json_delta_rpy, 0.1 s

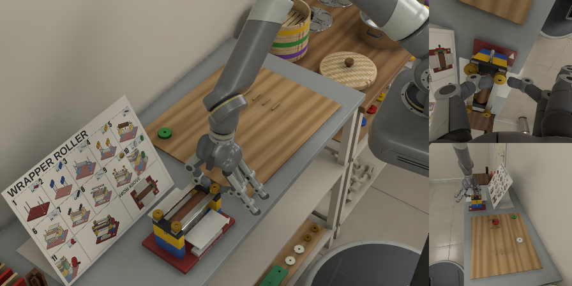R 476 334 141, 6 11 -99, -100 -7 -7, 25, tips 0 -25 158, 30 122 160, 0 23 160, -30 122 159. Base. Camera -48 1265 1397, 34 -61 -71, -88 -47 -2

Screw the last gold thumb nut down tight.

{"arm": {"position": {"x": 0.1, "y": 0.1, "z": -0.5}, "rotation": {"roll": 0.0, "pitch": -0.1, "yaw": -0.2}, "grip": 0.13, "thumb": {"thumb_x": 0.0, "thumb_y": 2.4, "thumb_z": 0.0}, "middle": {"middle_x": 0.0, "middle_y": -2.6, "middle_z": 0.0}, "ring": {"ring_x": 0.0, "ring_y": -1.3, "ring_z": 1.2}}}
